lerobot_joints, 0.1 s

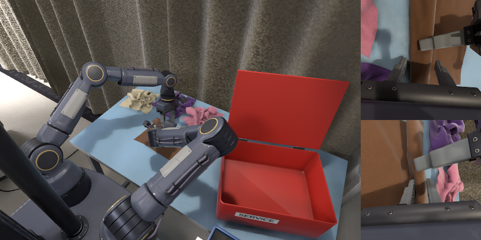R joints 10 58 38 117 -140 53 34, 532 -17 33, 73 20 -65, 67 -7 74, 23. L joints -4 66 25 57 -29 81 -63, 555 23 47, -26 -15 -95, -96 10 25, 58. Torso joints 516. Base. Camera -66 -451 868, 59 38 -72, 54 -84 0
{"right_j1.pos": 10.2, "right_j2.pos": 58.3, "right_j3.pos": 38.0, "right_j4.pos": 117.4, "right_j5.pos": -140.1, "right_j6.pos": 52.9, "right_j7.pos": 34.2, "right_grip.pos": 21, "left_j1.pos": -4.2, "left_j2.pos": 65.8, "left_j3.pos": 25.1, "left_j4.pos": 57.1, "left_j5.pos": -28.6, "left_j6.pos": 80.6, "left_j7.pos": -63.1, "left_grip.pos": 53, "t1.pos": 516.0, "forward.pos": 0.0, "left.pos": 0.0, "turn_left.pos": 0.0}

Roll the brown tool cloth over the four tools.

{"right_j1.pos": 10.2, "right_j2.pos": 58.3, "right_j3.pos": 38.0, "right_j4.pos": 117.4, "right_j5.pos": -140.1, "right_j6.pos": 52.9, "right_j7.pos": 34.2, "right_grip.pos": 21, "left_j1.pos": -3.9, "left_j2.pos": 65.5, "left_j3.pos": 24.7, "left_j4.pos": 60.2, "left_j5.pos": -29.4, "left_j6.pos": 76.6, "left_j7.pos": -62.4, "left_grip.pos": 53, "t1.pos": 516.0, "forward.pos": 0.1, "left.pos": 0.0, "turn_left.pos": 0.0}
